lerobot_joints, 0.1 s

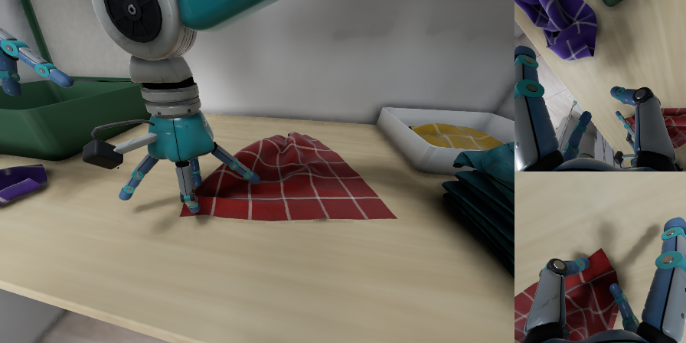R joints 97 9 -94 79 -84 69 -101, 397 71 825, 0 0 -100, 99 13 0, 46, tips 0 -30 123, 96 0 109, 0 30 123, -96 0 109. L joints 96 76 -88 112 -76 80 53, 433 301 970, 0 0 -100, 100 0 0, 43, tips 0 29 123, 96 0 108, 0 -28 124, -95 0 110. Torso joints 404. Base. Head -5 34. Camera 166 -8 1015, 83 -7 -56, -9 -100 0
{"right_j1.pos": 96.5, "right_j2.pos": 9.2, "right_j3.pos": -94.4, "right_j4.pos": 78.7, "right_j5.pos": -83.7, "right_j6.pos": 68.6, "right_j7.pos": -100.8, "right_grip.pos": 36, "right_thumb_x.pos": 0.0, "right_thumb_y.pos": -29.5, "right_thumb_z.pos": 123.2, "right_index_x.pos": 95.9, "right_index_y.pos": 0.0, "right_index_z.pos": 108.5, "right_middle_x.pos": 0.0, "right_middle_y.pos": 29.6, "right_middle_z.pos": 123.3, "right_ring_x.pos": -95.8, "right_ring_y.pos": 0.0, "right_ring_z.pos": 108.9, "left_j1.pos": 95.7, "left_j2.pos": 76.0, "left_j3.pos": -88.2, "left_j4.pos": 111.5, "left_j5.pos": -76.4, "left_j6.pos": 80.1, "left_j7.pos": 53.2, "left_grip.pos": 34, "left_thumb_x.pos": 0.0, "left_thumb_y.pos": 28.6, "left_thumb_z.pos": 123.1, "left_index_x.pos": 96.2, "left_index_y.pos": 0.0, "left_index_z.pos": 108.2, "left_middle_x.pos": 0.0, "left_middle_y.pos": -28.2, "left_middle_z.pos": 123.6, "left_ring_x.pos": -94.9, "left_ring_y.pos": 0.0, "left_ring_z.pos": 109.8, "t1.pos": 404.4, "forward.pos": 0.0, "left.pos": 0.0, "turn_left.pos": 0.0, "pan.pos": -4.9, "tilt.pos": 34.0}

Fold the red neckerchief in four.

{"right_j1.pos": 98.7, "right_j2.pos": 11.1, "right_j3.pos": -92.6, "right_j4.pos": 80.8, "right_j5.pos": -82.1, "right_j6.pos": 70.5, "right_j7.pos": -100.5, "right_grip.pos": 36, "right_thumb_x.pos": 0.0, "right_thumb_y.pos": -29.6, "right_thumb_z.pos": 123.2, "right_index_x.pos": 95.3, "right_index_y.pos": 0.0, "right_index_z.pos": 109.1, "right_middle_x.pos": 0.0, "right_middle_y.pos": 29.9, "right_middle_z.pos": 123.3, "right_ring_x.pos": -95.8, "right_ring_y.pos": 0.0, "right_ring_z.pos": 108.9, "left_j1.pos": 95.7, "left_j2.pos": 76.0, "left_j3.pos": -88.2, "left_j4.pos": 111.5, "left_j5.pos": -76.4, "left_j6.pos": 80.1, "left_j7.pos": 53.2, "left_grip.pos": 35, "left_thumb_x.pos": 0.0, "left_thumb_y.pos": 28.4, "left_thumb_z.pos": 123.1, "left_index_x.pos": 96.0, "left_index_y.pos": 0.0, "left_index_z.pos": 108.9, "left_middle_x.pos": 0.0, "left_middle_y.pos": -27.7, "left_middle_z.pos": 123.6, "left_ring_x.pos": -96.0, "left_ring_y.pos": 0.0, "left_ring_z.pos": 109.2, "t1.pos": 404.4, "forward.pos": 0.0, "left.pos": 0.0, "turn_left.pos": 0.0, "pan.pos": -5.0, "tilt.pos": 34.0}
